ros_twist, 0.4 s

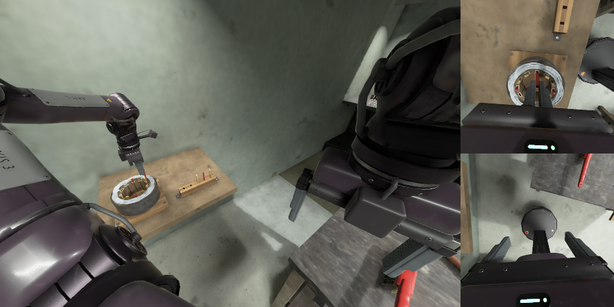R 308 4 377, 0 0 -100, 0 -100 0, 110. L 284 646 172, 0 0 -100, -32 -95 0, 6. Base. Camera 124 57 599, 65 50 -57, 61 -79 0

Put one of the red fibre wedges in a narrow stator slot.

right_twist: {linear: {x: 0.000, y: -0.001, z: 0.000}, angular: {x: 0.00, y: 0.00, z: 0.00}}
right_gripper: {position: 0.110}
left_twist: {linear: {x: -0.002, y: 0.002, z: -0.020}, angular: {x: 0.00, y: 0.00, z: 0.00}}
left_gripper: {position: 0.000}
cmd_vel: {linear: {x: 0.000, y: 0.000}, angular: {z: 0.000}}
